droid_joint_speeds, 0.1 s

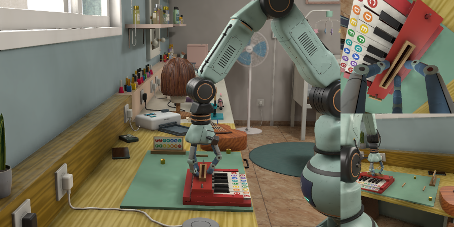R joints -19 20 115 -5 36 23, 390 141 74, -1 1 -100, 100 -2 -1, 37, tips 0 -27 146, 22 14 146, -22 14 146. Torso joints 196. Base. Camera 371 1483 521, 8 -98 -20, -100 -8 -1

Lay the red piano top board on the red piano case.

[0.00, -0.04, -0.01, 0.00, 0.05, 0.00, 0.72, 0.000, 0.000, 0.000, 0.000, 0.000, 0.000, 0.000, 0.000, 0.000, 0.000, 0.000, 0.000, 0.00]
